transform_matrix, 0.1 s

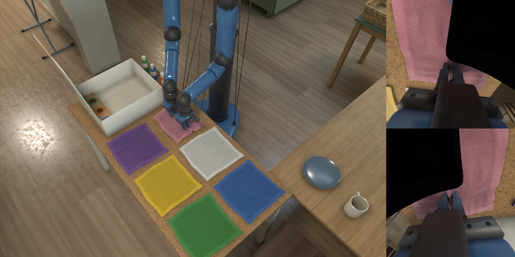R 380 138 16, 0 0 -100, 100 1 0, 14. L 379 261 16, 0 0 -100, -100 -1 0, 14. Base. Camera 967 1124 1408, -35 -48 -81, -78 62 -2
right matrix: -0.014 1.000 0.003 0.380 1.000 0.014 0.000 0.138 0.000 0.003 -1.000 0.016; gripper: 0.014
left matrix: 0.011 -1.000 -0.002 0.379 -1.000 -0.011 0.002 0.261 -0.002 0.002 -1.000 0.016; gripper: 0.014
base: 0.000 0.000 0.000

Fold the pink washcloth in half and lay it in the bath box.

right matrix: -0.014 1.000 -0.006 0.380 1.000 0.014 0.000 0.137 0.000 -0.006 -1.000 0.014; gripper: 0.011
left matrix: 0.011 -1.000 0.000 0.378 -1.000 -0.011 0.002 0.261 -0.002 0.000 -1.000 0.013; gripper: 0.011
